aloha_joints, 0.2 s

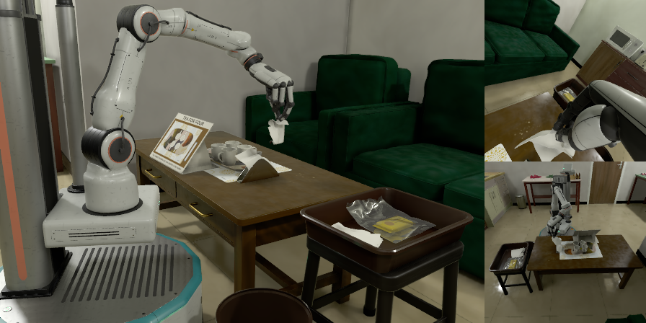R joints -40 14 89 -69 84 71, 616 266 233, 12 -1 -99, 75 -66 10, 0, tips 21 58 178, 34 73 179, 9 73 179, -15 61 80, -31 59 73. Torso joints 65. Base. Camera 272 -1232 490, 13 95 -27, 99 -13 1
[-0.692, 0.246, 1.556, -1.199, 1.467, 1.237, 0.00, 0.021, 0.058, 0.178, 0.034, 0.073, 0.179, 0.009, 0.073, 0.179, -0.015, 0.061, 0.080, -0.031, 0.059, 0.073, 0.065, 0.000, 0.000, 0.000]

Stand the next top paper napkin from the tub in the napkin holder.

[-0.666, 0.154, 1.672, -1.115, 1.255, 1.158, 0.00, 0.022, 0.074, 0.172, 0.032, 0.065, 0.176, 0.008, 0.066, 0.175, -0.014, 0.061, 0.080, -0.030, 0.059, 0.073, 0.065, 0.000, 0.000, 0.000]
